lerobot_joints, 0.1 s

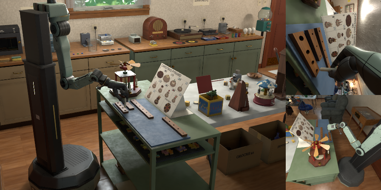R joints 87 0 118 27 -62 -81, 188 -544 899, -15 -70 -70, 94 -32 13, 0, tips 19 42 148, 22 68 150, 8 53 76, -14 51 67. Torso joints 626. Base. Camera -1239 -1982 1772, 69 62 -38, 67 -74 1
{"j1.pos": 86.7, "j2.pos": -0.1, "j3.pos": 117.8, "j4.pos": 27.2, "j5.pos": -62.3, "j6.pos": -80.8, "grip.pos": 0, "thumb_x.pos": 19.2, "thumb_y.pos": 41.9, "thumb_z.pos": 148.1, "index_x.pos": 21.7, "index_y.pos": 68.1, "index_z.pos": 149.8, "middle_x.pos": 8.1, "middle_y.pos": 53.5, "middle_z.pos": 76.4, "ring_x.pos": -13.5, "ring_y.pos": 51.1, "ring_z.pos": 67.4, "t1.pos": 625.6, "forward.pos": 0.0, "left.pos": 0.0, "turn_left.pos": 0.0}

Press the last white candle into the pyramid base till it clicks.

{"j1.pos": 79.1, "j2.pos": -3.4, "j3.pos": 123.7, "j4.pos": 14.4, "j5.pos": -58.8, "j6.pos": -68.5, "grip.pos": 0, "thumb_x.pos": 23.2, "thumb_y.pos": 67.7, "thumb_z.pos": 137.4, "index_x.pos": 26.6, "index_y.pos": 42.7, "index_z.pos": 138.2, "middle_x.pos": 8.1, "middle_y.pos": 53.4, "middle_z.pos": 76.2, "ring_x.pos": -13.5, "ring_y.pos": 51.2, "ring_z.pos": 67.1, "t1.pos": 625.6, "forward.pos": 0.0, "left.pos": 0.0, "turn_left.pos": 0.0}
